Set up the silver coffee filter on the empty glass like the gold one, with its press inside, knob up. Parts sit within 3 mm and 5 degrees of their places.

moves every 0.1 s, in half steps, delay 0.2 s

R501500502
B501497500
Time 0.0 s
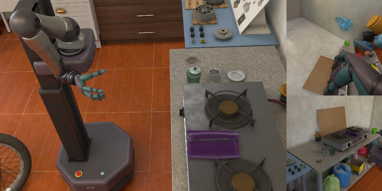C546 R438718476598483497498508400096t515488623i521606624m504606625r487607622l472604602e382646479

B505489500
B510479500
B515468500
B519459500
B522452500
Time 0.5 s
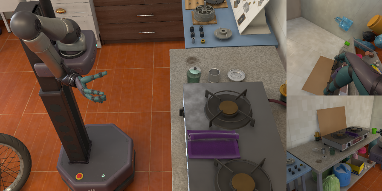C546 R441718471598482497498508400096t515488623i521606624m504606625r487607622l472604602e384646474

R501500497 B525447500
B526444500
B527442500
B527442500
B526444500
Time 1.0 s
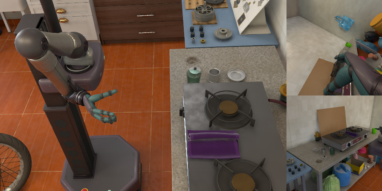C546 R453718441598483497498508400096t515488623i521606624m504606625r487607622l472604602e396646447

B524448500
B521454500
B518461500
B514470501
B509480501
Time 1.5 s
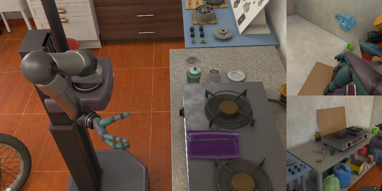C546 R466718412598483497498508400096t515488623i521606624m504606625r487607622l472604602e409646417

B504491500
hold
hold
hold
hold
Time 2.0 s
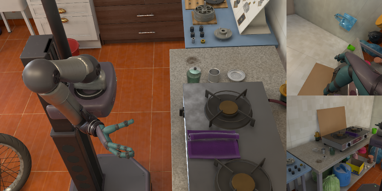C546 R469718406598483497498508400096t515488623i521606624m504606625r487607622l472604602e414646408

hold
hold
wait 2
Rm500497500
Ri498500500m500480498r500487501l500497502
Ri496500500m501453483r500460494l502476507
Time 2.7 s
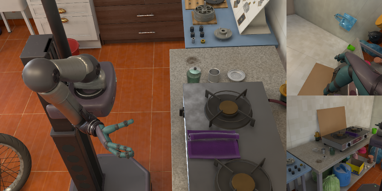C546 R469718405598483497498508400096t515488623i521606624m504606625r487607622l472604602e414646408

Ri495500500m502444459r502439468l506444494
Rm502459454r503448451l507438465
Ri498500500m502483466r502474452l505460454
Rr501494473l502489463
Rr500500490l500500487
